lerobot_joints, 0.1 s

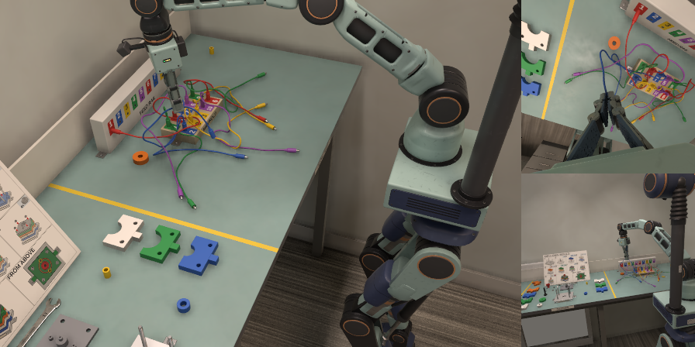R joints -10 48 17 47 -15 92 -18, 619 168 1125, -8 -8 -99, 65 -76 1, 2. Torso joints 406. Base. Camera 27 1138 1928, 27 -69 -68, -93 -36 0
{"j1.pos": -10.4, "j2.pos": 48.3, "j3.pos": 16.6, "j4.pos": 47.3, "j5.pos": -14.7, "j6.pos": 91.7, "j7.pos": -18.2, "grip.pos": 2, "t1.pos": 405.8, "forward.pos": 0.0, "left.pos": 0.0, "turn_left.pos": 0.0}

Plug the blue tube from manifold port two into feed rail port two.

{"j1.pos": -10.2, "j2.pos": 47.1, "j3.pos": 16.7, "j4.pos": 49.6, "j5.pos": -14.5, "j6.pos": 90.6, "j7.pos": -17.8, "grip.pos": 0, "t1.pos": 405.8, "forward.pos": 0.1, "left.pos": 0.0, "turn_left.pos": 0.0}
